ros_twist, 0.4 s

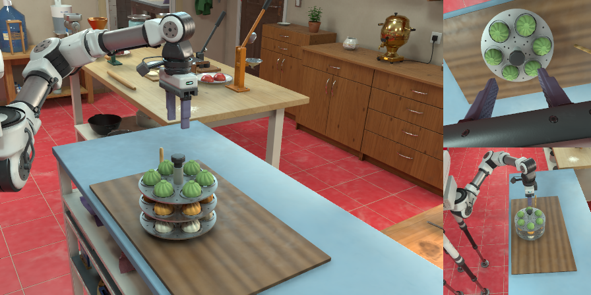R 654 -39 318, 0 -1 -100, 9 100 -1, 60. Base. Camera 68 -922 706, 58 71 -40, 78 -62 4

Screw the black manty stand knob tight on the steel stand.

twist: {linear: {x: 0.000, y: 0.000, z: 0.023}, angular: {x: 0.00, y: 0.00, z: 0.00}}
gripper: {position: 0.060}
cmd_vel: {linear: {x: 0.000, y: 0.000}, angular: {z: 0.000}}
